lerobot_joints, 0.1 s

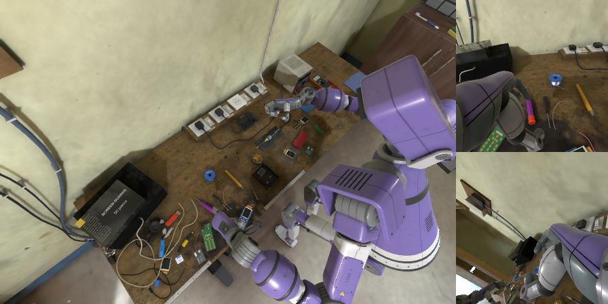R joints 72 40 -53 93 141 -39 -1, 500 9 858, -44 90 -3, 90 44 0, 26, tips 16 18 107, 16 75 108, 6 44 74, -10 41 66. L joints -13 37 52 121 75 -59 12, 335 436 755, 16 -39 -91, -94 -35 -1, 41, tips 15 -8 118, 15 -86 119, 6 -44 74, -10 -40 66. Torso joints 297. Camera 265 573 1618, 29 -34 -90, -66 -75 7
{"right_j1.pos": 71.9, "right_j2.pos": 40.4, "right_j3.pos": -52.8, "right_j4.pos": 92.5, "right_j5.pos": 141.5, "right_j6.pos": -39.5, "right_j7.pos": -1.0, "right_grip.pos": 27, "right_thumb_x.pos": 16.3, "right_thumb_y.pos": 18.3, "right_thumb_z.pos": 106.8, "right_index_x.pos": 16.2, "right_index_y.pos": 75.1, "right_index_z.pos": 107.9, "right_middle_x.pos": 6.4, "right_middle_y.pos": 43.8, "right_middle_z.pos": 73.8, "right_ring_x.pos": -10.3, "right_ring_y.pos": 40.7, "right_ring_z.pos": 65.8, "left_j1.pos": -12.8, "left_j2.pos": 37.4, "left_j3.pos": 52.0, "left_j4.pos": 121.0, "left_j5.pos": 75.5, "left_j6.pos": -58.6, "left_j7.pos": 11.9, "left_grip.pos": 43, "left_thumb_x.pos": 15.1, "left_thumb_y.pos": -8.3, "left_thumb_z.pos": 117.7, "left_index_x.pos": 15.3, "left_index_y.pos": -85.7, "left_index_z.pos": 118.7, "left_middle_x.pos": 6.2, "left_middle_y.pos": -43.8, "left_middle_z.pos": 73.9, "left_ring_x.pos": -10.0, "left_ring_y.pos": -40.3, "left_ring_z.pos": 65.8, "t1.pos": 296.9}

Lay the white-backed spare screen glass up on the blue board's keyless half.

{"right_j1.pos": 71.9, "right_j2.pos": 40.4, "right_j3.pos": -52.8, "right_j4.pos": 92.5, "right_j5.pos": 141.5, "right_j6.pos": -39.5, "right_j7.pos": -1.1, "right_grip.pos": 27, "right_thumb_x.pos": 16.2, "right_thumb_y.pos": 18.2, "right_thumb_z.pos": 106.8, "right_index_x.pos": 16.2, "right_index_y.pos": 75.1, "right_index_z.pos": 107.9, "right_middle_x.pos": 6.4, "right_middle_y.pos": 43.7, "right_middle_z.pos": 73.0, "right_ring_x.pos": -10.3, "right_ring_y.pos": 40.4, "right_ring_z.pos": 65.4, "left_j1.pos": -9.6, "left_j2.pos": 41.8, "left_j3.pos": 53.9, "left_j4.pos": 112.6, "left_j5.pos": 84.5, "left_j6.pos": -60.5, "left_j7.pos": 8.1, "left_grip.pos": 43, "left_thumb_x.pos": 15.0, "left_thumb_y.pos": -8.2, "left_thumb_z.pos": 117.7, "left_index_x.pos": 15.3, "left_index_y.pos": -85.7, "left_index_z.pos": 118.8, "left_middle_x.pos": 6.2, "left_middle_y.pos": -43.7, "left_middle_z.pos": 73.5, "left_ring_x.pos": -10.0, "left_ring_y.pos": -40.4, "left_ring_z.pos": 65.1, "t1.pos": 296.9}
